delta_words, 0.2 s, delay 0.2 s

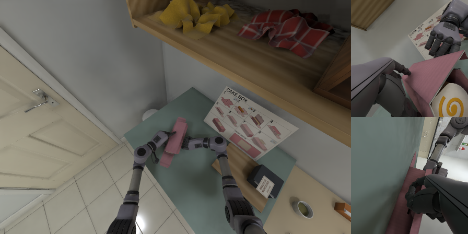R 67 745 303, -54 46 71, -80 0 -60, 0, tips 32 78 94, 26 110 121, 5 40 64, -11 37 59, -27 36 55. L -41 740 307, 40 82 42, -54 58 -61, 67, tips 15 9 124, 26 -102 126, 5 -43 74, -11 -40 66, -27 -38 60. Base. Head 0 57. Camera 786, 0 84 54, 100 0 0

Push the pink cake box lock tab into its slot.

R left 1 tipaway 0t500500500i500502499m500499501r500500500l500499500 L down 1 tipaway 0 close 12t501489502i500507501m500500498r500500499l500500499 B500500500 E500500
